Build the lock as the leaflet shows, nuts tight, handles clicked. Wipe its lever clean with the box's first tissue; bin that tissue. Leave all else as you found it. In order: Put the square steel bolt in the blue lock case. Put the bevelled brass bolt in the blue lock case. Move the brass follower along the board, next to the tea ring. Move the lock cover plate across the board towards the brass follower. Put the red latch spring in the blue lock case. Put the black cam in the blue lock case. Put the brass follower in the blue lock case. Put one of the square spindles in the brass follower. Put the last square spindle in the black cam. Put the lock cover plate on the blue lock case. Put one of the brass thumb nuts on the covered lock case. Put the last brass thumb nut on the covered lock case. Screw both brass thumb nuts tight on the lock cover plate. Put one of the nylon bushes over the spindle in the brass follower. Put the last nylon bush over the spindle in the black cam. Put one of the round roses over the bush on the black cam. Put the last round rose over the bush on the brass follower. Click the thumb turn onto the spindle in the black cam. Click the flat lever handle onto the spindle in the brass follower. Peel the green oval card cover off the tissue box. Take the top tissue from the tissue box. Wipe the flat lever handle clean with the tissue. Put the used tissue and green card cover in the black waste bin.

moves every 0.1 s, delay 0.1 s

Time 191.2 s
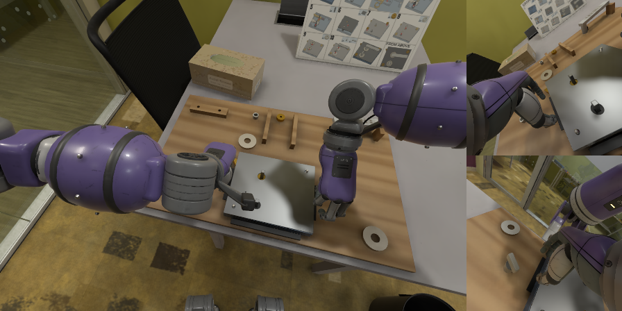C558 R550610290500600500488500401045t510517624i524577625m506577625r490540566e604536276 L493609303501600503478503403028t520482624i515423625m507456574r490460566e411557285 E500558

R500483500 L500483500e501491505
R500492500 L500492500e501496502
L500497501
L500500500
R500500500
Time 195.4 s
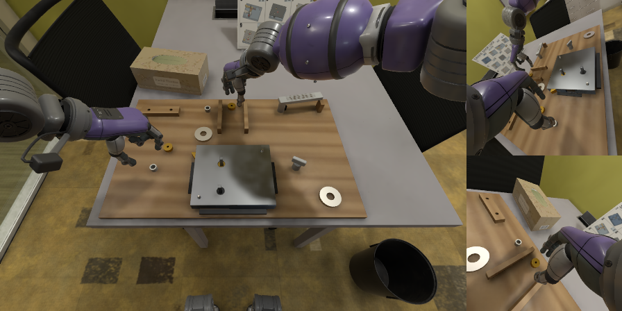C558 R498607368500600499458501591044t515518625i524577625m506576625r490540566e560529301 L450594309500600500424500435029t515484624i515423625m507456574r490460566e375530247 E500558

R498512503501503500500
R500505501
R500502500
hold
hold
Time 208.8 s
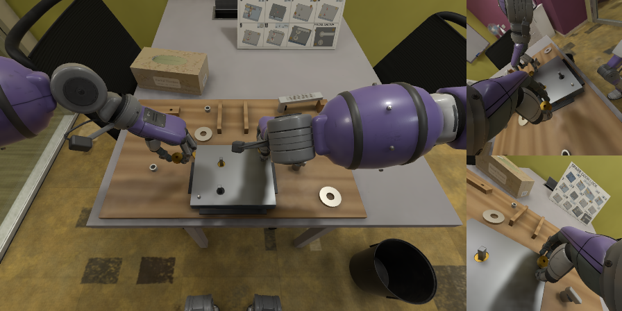C558 R517612324498600503506497600035t515522624i524571625m506572625r490540566e588542288 L466602309499600500400499492018t515470624i524437625m506437625r490458556e385535267 E500558

L527501460499505499500e504504504
L521508469499504499500e504506505
L514514479500503500500
L507516489
L502513497
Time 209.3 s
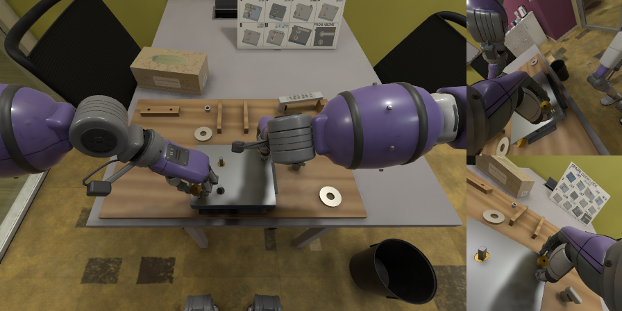C558 R517612324498600503506497600035t515522624i524571625m506572625r490540566e588542288 L477606292500600500400500500018t515470624i524437626m506437625r490458556e387537269 E500558

L499508500
hold
L500500500
hold
hold
L500500500
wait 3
L499501501499500499500
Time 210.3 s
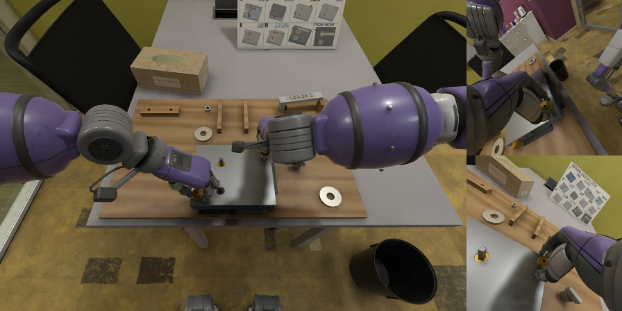C558 R517612324498600503506497600035t515522624i524571625m506572625r490540566e588542288 L477609292500600500400500500018t515470624i524437626m506437625r490458556e387539270 E500558

L499502501499500498500
L500504501499500499500
L500505500
hold
hold
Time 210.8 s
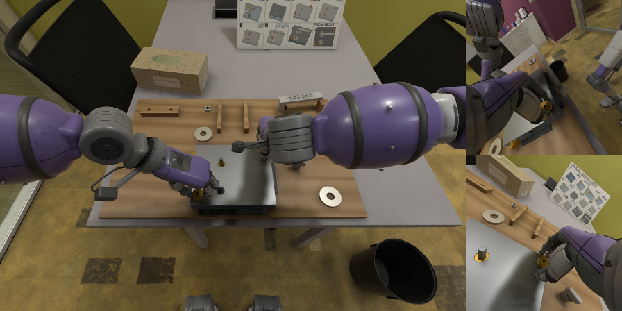C558 R517612324498600503506497600035t515522624i524571625m506572625r490540566e588542288 L477611292501600499400501500018t515470624i524437626m506437625r490458556e387540269 E500558

hold
R500500501498479499500 L500502500t502481494m500509497r500499500
R500501502497459497500e522479489 L500504500500503500500t502483495i499509497m500508497
R501500501499455498500 L500503500500518500500t502485495m500507497
R500500500499458500500 L499501501500534500500t501486496i499508497
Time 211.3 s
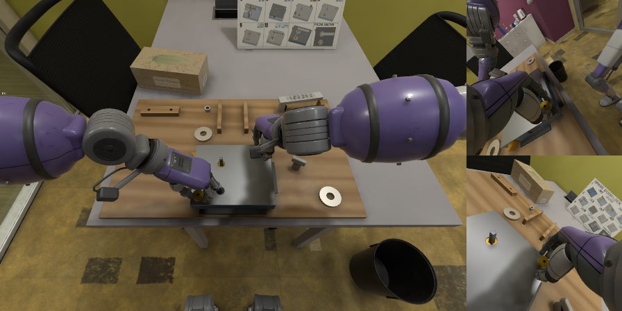C558 R517612325501600500468500595035t515522624i524571625m506572625r490540566e593538286 L477612292501600499400501505018t515470624i524437625m506437625r490457556e388540270 E500558

R501500500499462500500e506474498 L500501501500540500500t501487497i498507498m499506498
R501500500500465501500 L500501500500538500500t501488497
R500500499499467501500 L500501500500536500500t501488497m500506498
R499500498499471501500 L500501501499532500500i499507498
R499499501500479501500e463453519 L500501501499524500500t501489497e519500516
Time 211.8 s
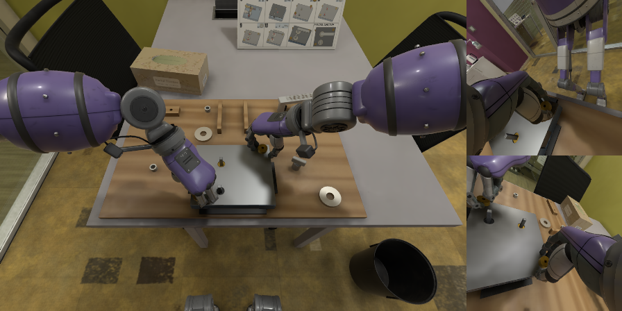C558 R517613324500600499416501554034t515522624i524571625m506571625r490540566e594523286 L477612292501600498426502568019t516470625i523437625m506437625r490457556e398542281 E500558

R501499505501486500500e485484509 L500501500500517501500
R501500504501489499500e512519495 L500501500501514501500
R501501498499488500500e521531490 L501501500500514500500
R501499499500487500500 L500500500500514500500
R500499500500487500500e511524493 L500501500500513500500
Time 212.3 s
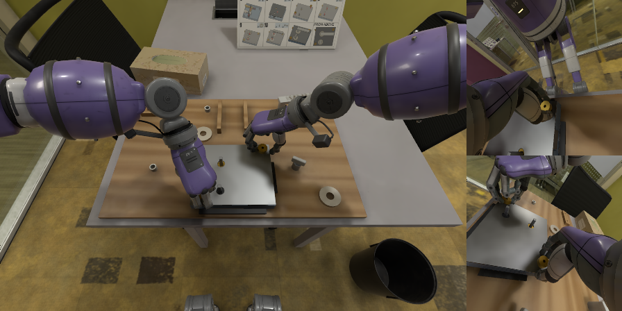C558 R517612325500600500404500529034t515522624i524571625m506571625r490540566e591520288 L477612292500600498452502587019t516470625i524437625m506437625r490457556e405543287 E500558

R500501500500487500500 L500501500500513500500
R500500500500486500500e504521496 L500500500500515501500
R500500501500474500500e497529499 L500501500500530501500
R501501501500459500500 L500501500500546500500
R500501500500451500500 L501501500500553500500e540496519
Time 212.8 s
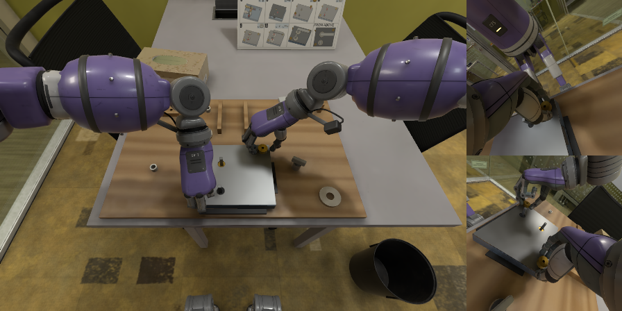C558 R518613325501600500400501490034t515522624i524571625m506571625r490540566e593534286 L478612292499600499493501600019t515471625i524437625m506437625r490457556e414543292 E500558

R499500500500449500500 L501501500500555500500
R499500500500449500500e457505522 L500500500500557501500e536493513
R500500501500453500500 L501501499501555501500e533485511
R500499501500469499500 L501501499500555500500e531478510
R500500500500488499500 L500500499500552500500
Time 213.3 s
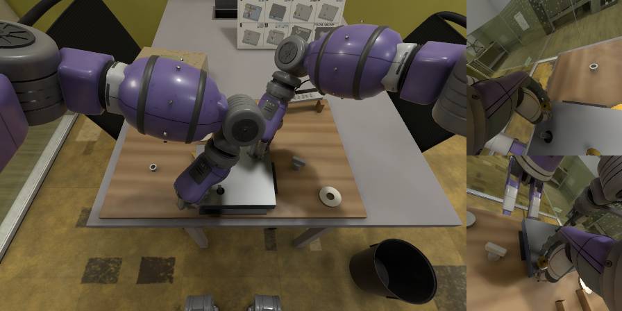C558 R517612325499600499446499416034t515522624i524571625m506571625r490540566e574540296 L478612292498600500584501555019t516470625i524437625m506437625r490457556e434538300 E500558

L500500499500533500500
L500501500500512500500
L500501500500502500500m500504499
hold
Rt500502500i500498500m500498500 Lt500491498i499505499
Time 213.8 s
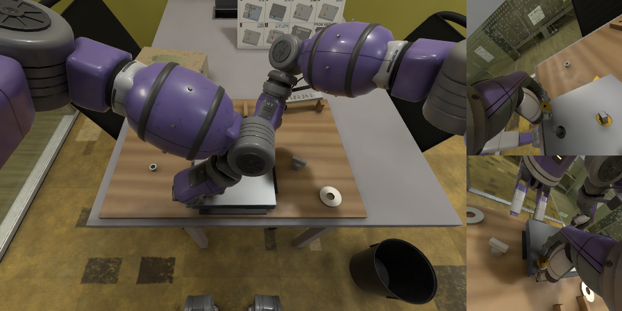C558 R517612325500600500450499413034t515522624i524571625m506571625r490540566e571540297 L478612292498600501599502517019t516470625i524437625m506437625r490457556e440533302 E500558

R500500500500503499500t500505500i500495500m500495500 L500501500499496499500t500496499i500502499m500502499
R500500500500508499500t500505500m500495500 L500501501499492498500t500501500i500499500m500500499
R500500500500523500500t500505500i500495500m500495500 L499501501500476498500t500501500i500499500m500499500e490503498
R501501500501540500500t500504500i500495500m500495500 L500501500500458499500t501502500i500498500m500498500
R501500500501548500500t500504500i500495500m500495500e542495479 L500501500500451500500t501502500i500497500m500498500
